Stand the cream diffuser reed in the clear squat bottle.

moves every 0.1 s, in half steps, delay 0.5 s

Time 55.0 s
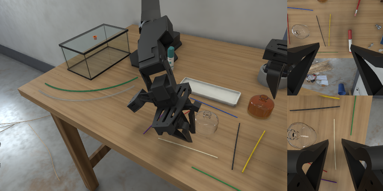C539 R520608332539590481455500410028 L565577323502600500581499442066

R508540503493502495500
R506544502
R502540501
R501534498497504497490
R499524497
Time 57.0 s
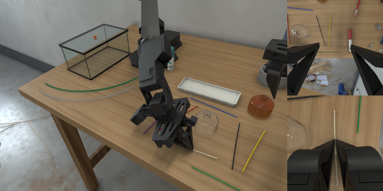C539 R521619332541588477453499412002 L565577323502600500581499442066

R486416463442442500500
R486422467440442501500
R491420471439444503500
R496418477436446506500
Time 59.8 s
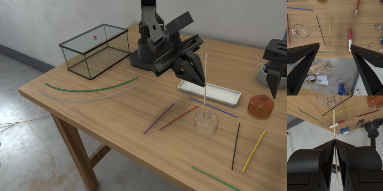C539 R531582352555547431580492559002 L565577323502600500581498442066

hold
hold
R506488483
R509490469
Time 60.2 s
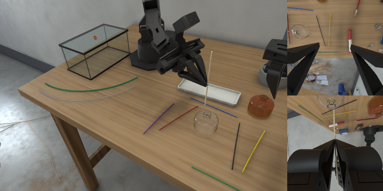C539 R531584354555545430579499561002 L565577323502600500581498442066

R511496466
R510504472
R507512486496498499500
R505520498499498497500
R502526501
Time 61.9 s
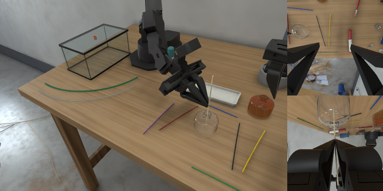C539 R533600351555545429579499561002 L565577323502600500581498442066

hold
hold
hold
R502494501498498499517
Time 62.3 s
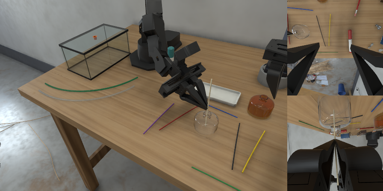C539 R533601350554545429580499560002 L565577323502600500581498442066

R497492508
R487488519498500499521
R471476538
R455456552496500499514
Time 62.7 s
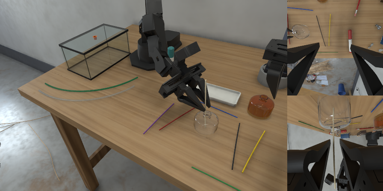C539 R533601351554545429580499560020 L565577323502600500581498442066

R447440564494500498500
R444436567494500498508
R453442559
R466454547
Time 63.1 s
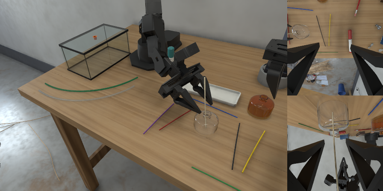C539 R532602354555547430579498561049 L565577323502600500581498442066

R482468532495498502500
R492478516
hold
hold
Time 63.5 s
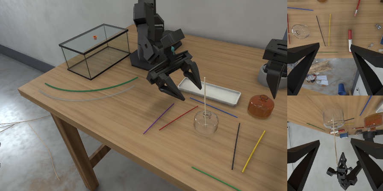C539 R523595364554546430580497560066 L565577323502600500581498442066

hold
hold
hold
hold
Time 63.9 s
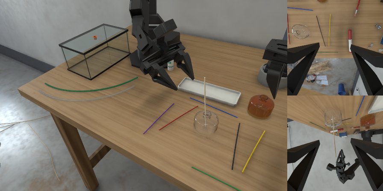C539 R521592367554546430580498560066 L565577323502600500581498442066

hold
hold
hold
hold
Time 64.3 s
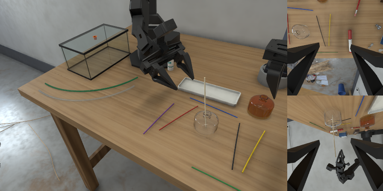C539 R521592368555546430579498561066 L565577323502600500581498442066

hold
hold
hold
hold
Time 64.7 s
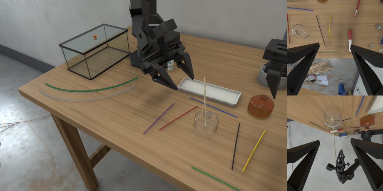C539 R521592368555546430579498561066 L565577323502600500581498442066

done
